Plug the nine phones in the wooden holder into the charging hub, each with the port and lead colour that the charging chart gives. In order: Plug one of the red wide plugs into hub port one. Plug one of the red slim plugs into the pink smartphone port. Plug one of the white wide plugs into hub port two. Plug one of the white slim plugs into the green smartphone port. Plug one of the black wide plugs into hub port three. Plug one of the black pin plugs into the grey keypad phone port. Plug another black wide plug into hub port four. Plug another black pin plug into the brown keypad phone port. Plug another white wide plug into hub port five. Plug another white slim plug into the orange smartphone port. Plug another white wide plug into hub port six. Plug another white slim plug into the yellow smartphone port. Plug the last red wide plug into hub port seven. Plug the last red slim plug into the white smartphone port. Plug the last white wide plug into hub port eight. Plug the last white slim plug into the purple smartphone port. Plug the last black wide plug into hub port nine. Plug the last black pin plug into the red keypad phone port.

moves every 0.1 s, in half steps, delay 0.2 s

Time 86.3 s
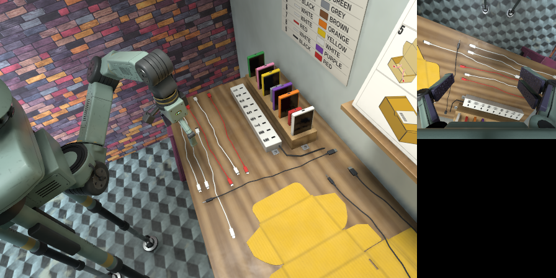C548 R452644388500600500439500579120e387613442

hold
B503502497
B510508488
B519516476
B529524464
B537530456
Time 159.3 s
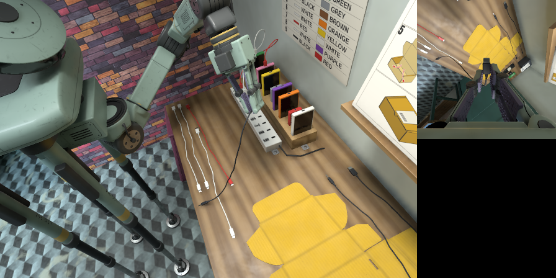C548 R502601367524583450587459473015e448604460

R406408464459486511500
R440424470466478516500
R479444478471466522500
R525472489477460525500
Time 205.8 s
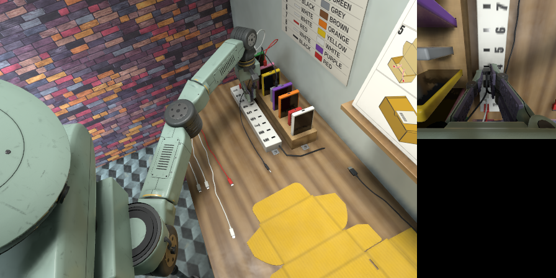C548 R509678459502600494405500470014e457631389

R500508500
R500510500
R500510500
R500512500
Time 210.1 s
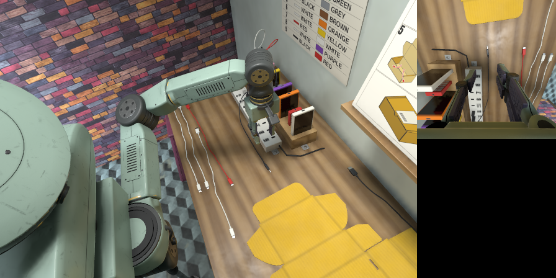C548 R514657386500600500405500470043e426617387

hold
hold
hold
hold
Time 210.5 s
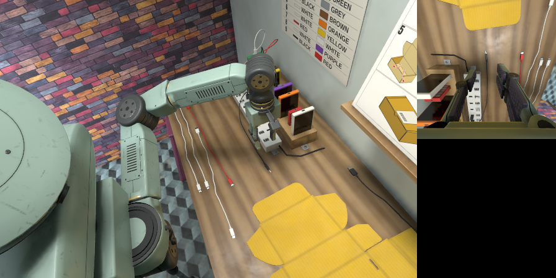C548 R514658384500600499405500470043e427618387

hold
R502500499
hold
R502500499 B500501500
R502500496 B500502500
R502500496 B499503500
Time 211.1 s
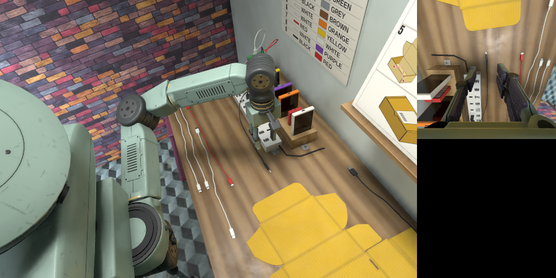C548 R515658384500600499405500470043e427618388

R503500495 B499503500
R502500493 B499504500
R504500492 B500504500
R505500490 B499505500
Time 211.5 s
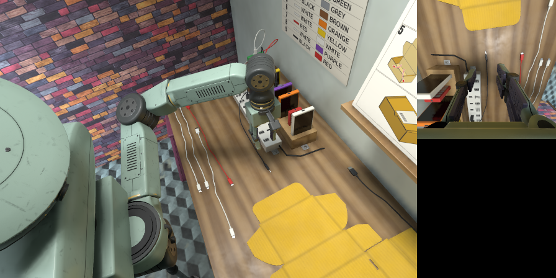C548 R514658384500600499405500470043e427618389

R507500489 B499505500
R507500489 B499506500
R507500489 B499507500
R507502486 B499508500
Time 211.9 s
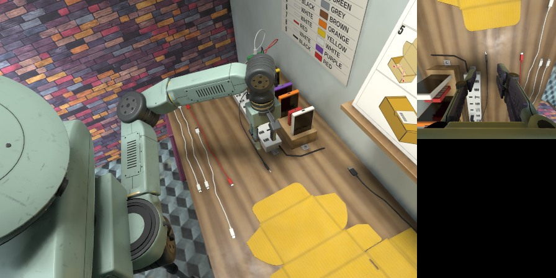C548 R514658384500600499405500470043e427617391

R507500486 B499508500
R508500485 B499508500
R510500484 B498508500
R507500484 B498509500
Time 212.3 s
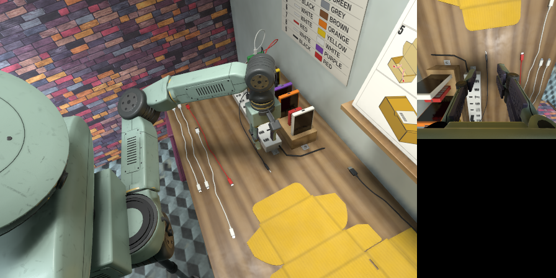C548 R515658384500600499405500470043e427617394

R507500481 B498510500
R510500481 B498511500
R512500480 B498511500
R510500478 B498512500
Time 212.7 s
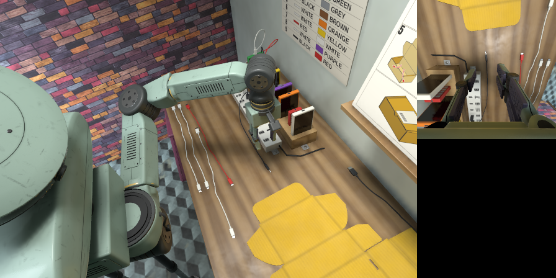C548 R515658384500600499405500470043e427616397

R510500478 B498512501
R512500477 B498512501
R512500477 B498513500
R513500476 B498514500
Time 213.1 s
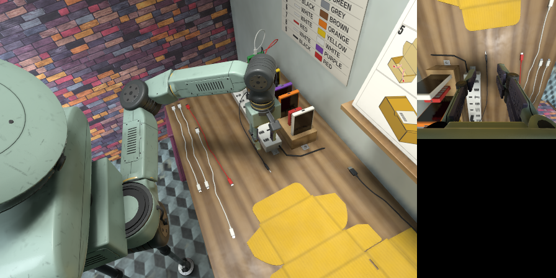C548 R514658384500600499405500470043e428615402

R513500476 B498514500
R513500476 B498514500
R514500473 B497514500
R514500473 B497515500
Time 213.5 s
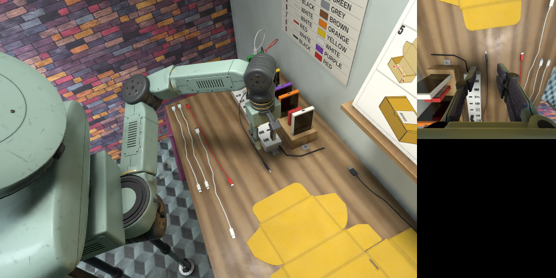C548 R515658384500600499405500470043e429614407

R514500473 B497515500
R514500473 B498515500
R515500471 B498516500
R517500470 B497516500
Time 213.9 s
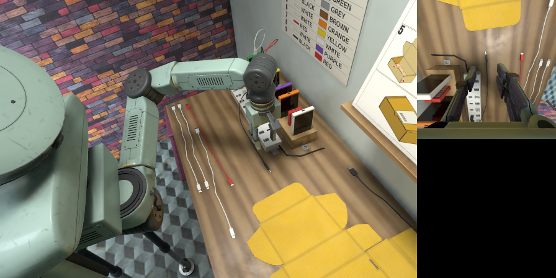C548 R514658384500600499405500470043e430613412

R517500470 B497517500
R515500469 B497517500
R514500470 B497517500
R515500469 B497517501
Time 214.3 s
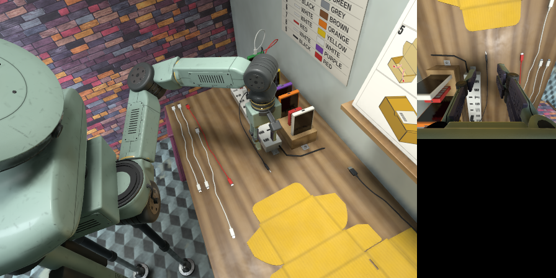C548 R515658384500600499405500470043e432612417

R517498467 B497517501
R517500467 B497517500
R517500467 B497518500
R517500467 B497518500
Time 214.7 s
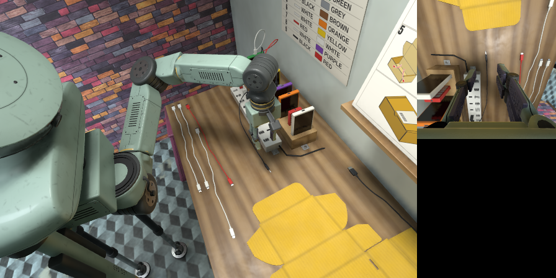C548 R515658384500600499405500469043e434610423

R517500470 B497518500
R518500466 B497518500
R517500467 B497518500
R515500469 B497518500
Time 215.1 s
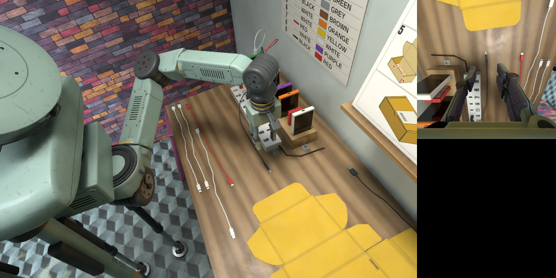C548 R515658384500600499405500470043e437609428

R517500467 B497518500
R517500467 B497518500
R517500467 B497518500
R517500467 B497518500
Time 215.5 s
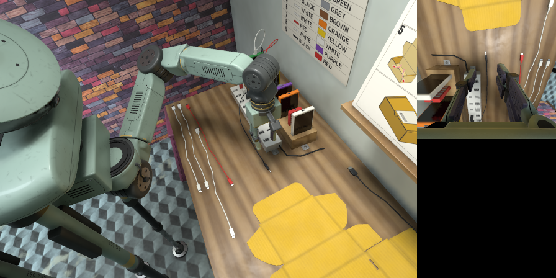C548 R515658384500600499405499469043e439608432

R517500467 B497518501
R517500467 B497518501
R517500467 B497518500
R517500467 B497518500
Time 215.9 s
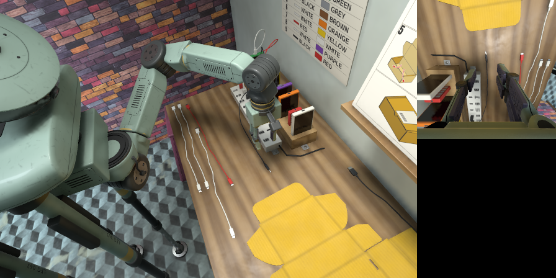C548 R515658384500600499405500469043e442607436

R517500467 B497517500
R515500469 B497517500
R515500469 B497517500
R515500469 B497517500
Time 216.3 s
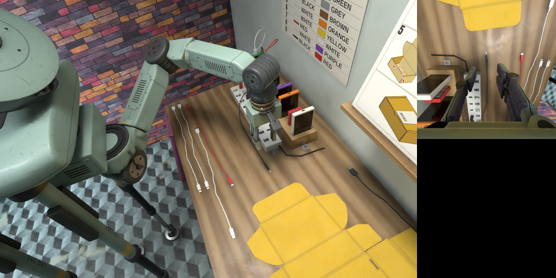C548 R515658384500600499405500469043e444606440

R515500471 B497517500
R515500469 B497517500
R515500469 B497516500
R515500471 B497515500
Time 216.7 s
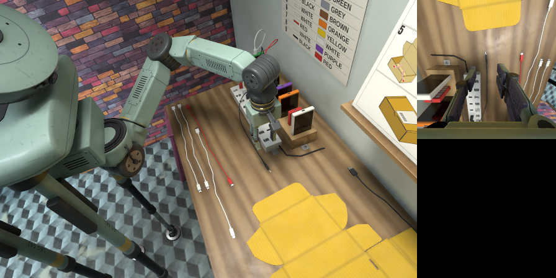C548 R514658384500600499405499469043e446605443

R515500471 B497515500
R514500473 B498515500
R513500476 B498515501
R515500474 B498515501
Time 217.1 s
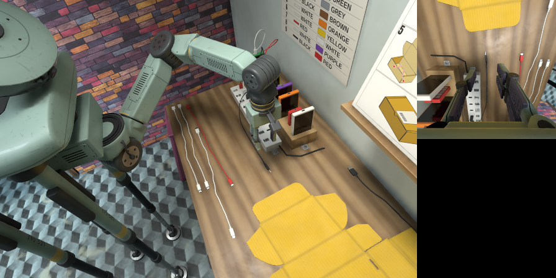C548 R514658383500600499405499469043e448604445

R513500476 B497514500
R512498474 B497514500
R513500476 B498513500
R513500476 B498513500
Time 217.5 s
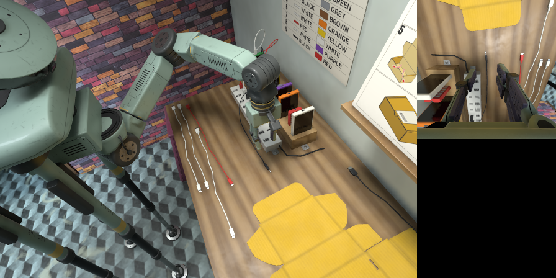C548 R514658384500600499405499469043e450604447

R510502478 B498512500
R510500478 B498512500
R510498481 B498511500
R512500480 B498511500
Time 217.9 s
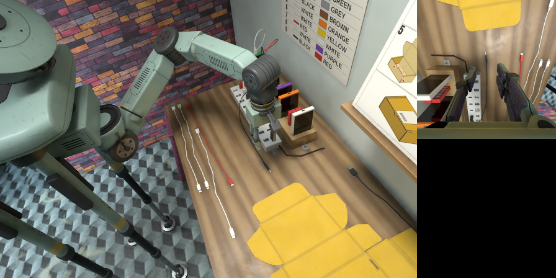C548 R514658384500600499405500469043e451604448

R510500481 B498511500
R509500482 B498510500
R508500485 B499509500
R509500482 B499508500
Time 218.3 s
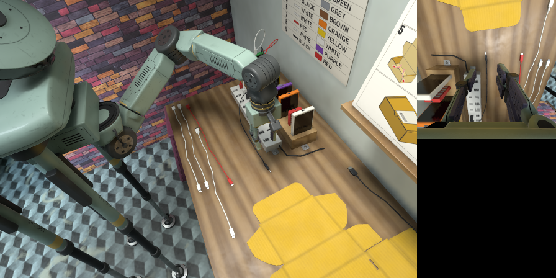C548 R514658384500600499405499469043e452604449

R507500484 B499508500
R507500486 B498508500
R507500489 B498507500
R507500489 B499507500
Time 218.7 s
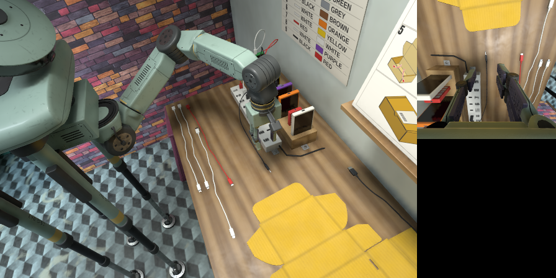C548 R514658384500600499405499469043e453604449

R507500489 B499506500
R505500490 B499505500
R505500490 B499504501
R504500492 B500504500
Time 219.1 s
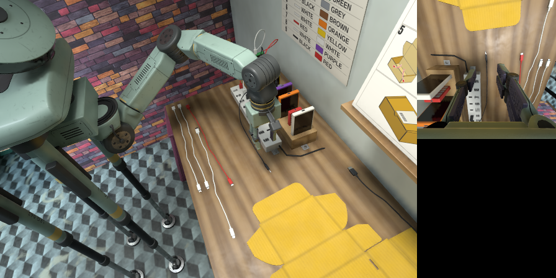C548 R514658384500600499405499469043e453604450

R503502495 B500504500
R502500496
R502500496 B499502500
hold
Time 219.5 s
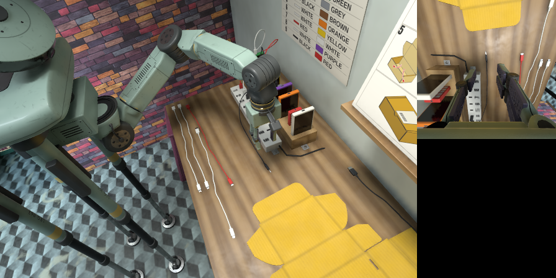C548 R515658384500600499405499469043e453604450

R502500499
B500501500
hold
hold
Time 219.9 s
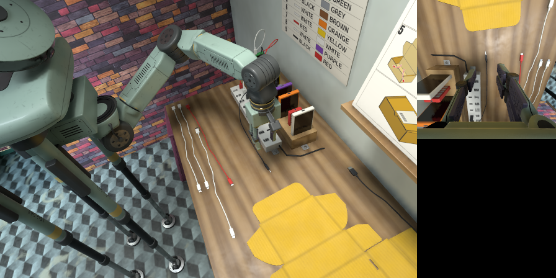C548 R515658384500600499405500469043e453604450

hold
hold
R496514508500492500500e502516512
R493532514502482499500e505538522
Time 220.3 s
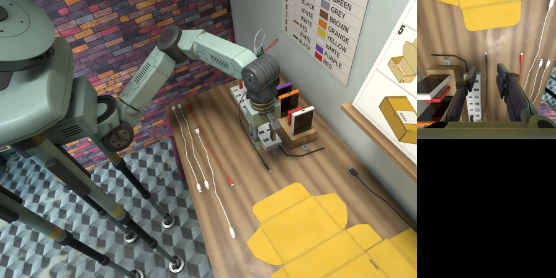C548 R514658384500600499405500469043e453604450

R495560512501484502500e515568527
R496582508501490502500e517572523
R498592504
R498588501
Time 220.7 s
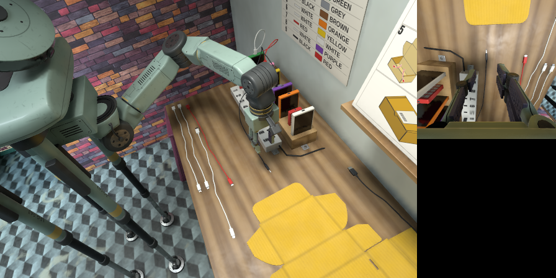C548 R514669386500600500408499460043e456616455

R500568500
R500548500
R500524500
R500508500
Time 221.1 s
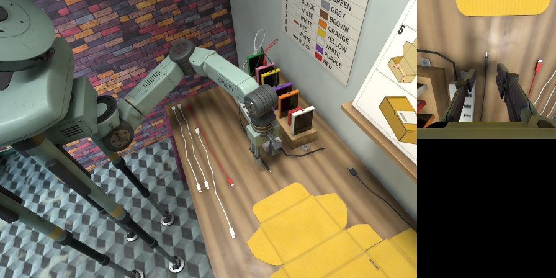C548 R513684386499600500409500460043e457623457

hold
hold
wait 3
R500512500500498500473
R502524499
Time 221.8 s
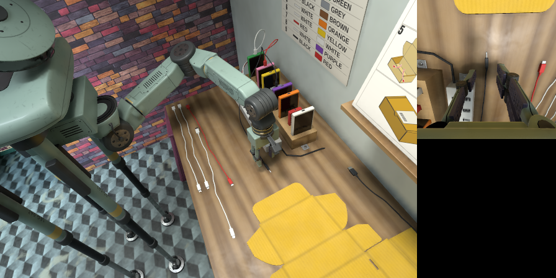C548 R513685386500600500409500460043e457623457

R500530497499498498500
R499524498
R500514500
R500506500
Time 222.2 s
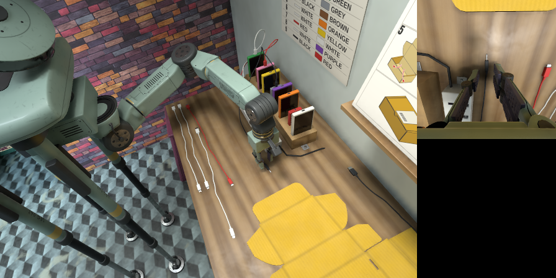C548 R513690386500600499409500458021e457626457

R500512500
R500520500500500500491
R500518500
hold
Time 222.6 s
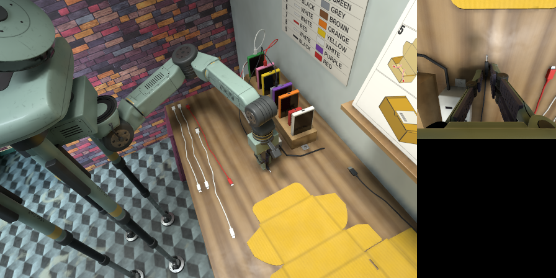C548 R513693386500600499409500458015e458627457

hold
hold
hold
hold
